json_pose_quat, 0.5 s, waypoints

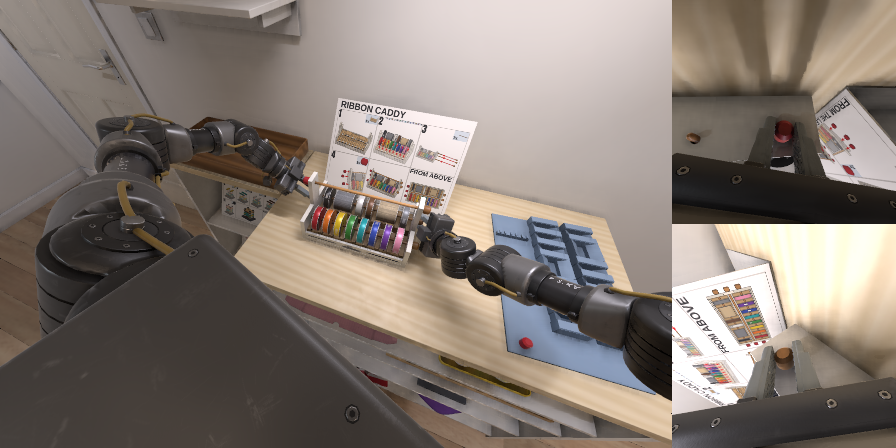R 646 166 54, 63 62 -46, -47 -17 -87, 21. L 529 496 56, 41 -61 -68, 91 32 25, 21. Base. Head 40 50. Camera 109 49 626, 49 41 -77, 64 -77 0
{"right": {"position": [0.646, 0.166, 0.054], "rotation": [0.496, -0.750, 0.412, -0.149], "gripper": 0.021}, "left": {"position": [0.529, 0.496, 0.056], "rotation": [0.379, 0.568, 0.720, -0.123], "gripper": 0.021}, "base": [0.000, 0.000, 0.000], "head": [0.697, 0.873]}

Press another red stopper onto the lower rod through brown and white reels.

{"right": {"position": [0.647, 0.165, 0.053], "rotation": [0.496, -0.750, 0.412, -0.148], "gripper": 0.036}, "left": {"position": [0.528, 0.497, 0.056], "rotation": [0.380, 0.567, 0.721, -0.118], "gripper": 0.034}, "base": [0.000, 0.000, 0.001], "head": [0.695, 0.873]}
